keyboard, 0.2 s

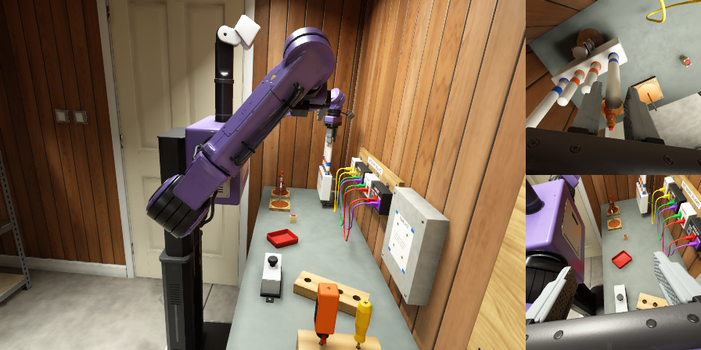R 83 63 690, 6 49 87, 100 0 -6, 94. L 361 267 1476, 0 100 0, -67 0 -74, 29. Base. Camera 642, 1 30 95, 100 -5 0

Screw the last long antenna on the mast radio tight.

L> d1 q17
